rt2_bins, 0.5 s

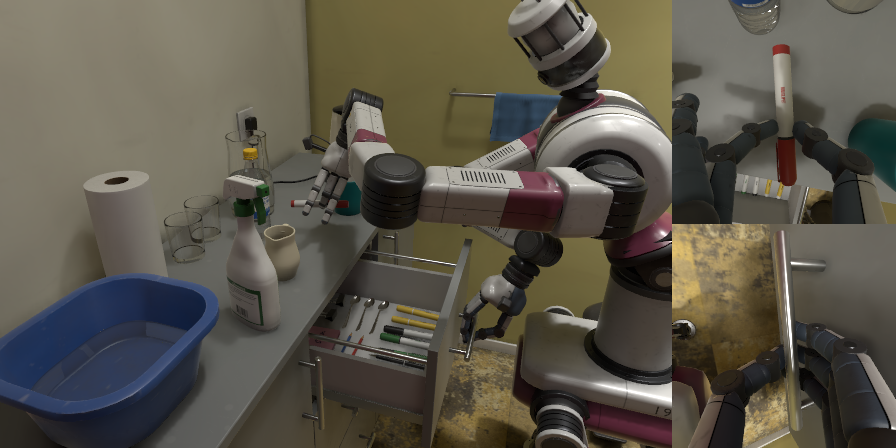R 368 171 75, 43 25 -87, 90 -1 44, 0, tips 0 -1 142, 23 12 148, 0 10 147, -23 3 145. L 739 97 311, 37 5 -93, 14 -99 0, 11, tips 0 17 145, 23 -85 142, 0 -12 146, -23 -85 142. Camera 316 1086 758, 34 -84 -43, -93 -36 -2

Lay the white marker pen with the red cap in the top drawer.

0 128 128 128 128 128 128 255 128 129 127 128 128 128 128 128 128 128 128 128 103 149 124 130 125 103 254 128 128 128 128 131 129 128 128 128 128 131 129
